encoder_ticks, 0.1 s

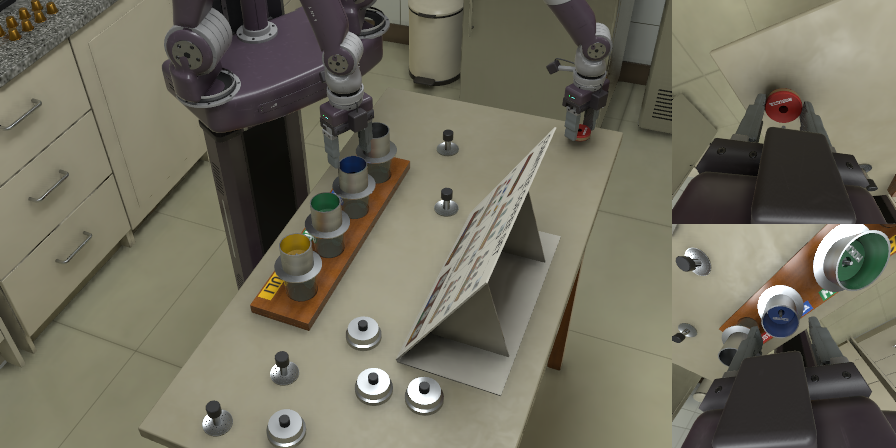R joints -39 9 36 116 0 19 39, 284 -10 178, 0 0 -100, 0 -100 0, 68. L joints 46 65 20 58 0 38 -46, 409 550 36, 0 0 -100, 0 -100 0, 51. Torso joints 831. Base. Camera 1329 -721 1137, -62 40 -67, 59 81 -7
1610,2154,2462,3364,2044,2260,2489,68,2571,2783,2272,2704,2047,2480,1529,51,831,0,0,2048

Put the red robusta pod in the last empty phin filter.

1684,2086,2454,3427,2043,2277,2415,54,2540,2659,2328,2824,2047,2432,1560,45,831,0,0,2048
